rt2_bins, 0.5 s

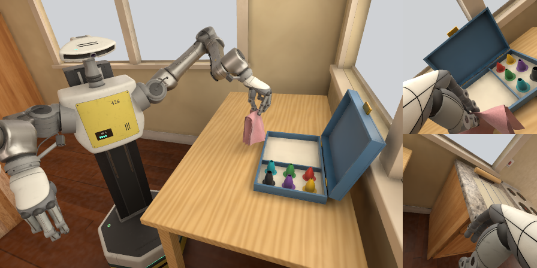R 588 -238 173, 1 0 -100, 100 0 1, 36, tips 14 24 134, 25 77 135, 7 77 135, -11 43 72. L 496 523 189, 0 0 -100, -82 -57 0, 0, tips 16 -37 135, 25 -51 135, 6 -52 136, -12 -47 60. Base. Camera 1097 -106 601, -75 43 -51, 54 84 -9

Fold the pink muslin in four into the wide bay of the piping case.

0 128 128 128 128 128 128 165 128 128 128 128 128 128 128 128 128 128 128 128 128 128 128 128 128 128 255 128 128 128 128 128 128 128 128 128 128 128 128 128 128 128
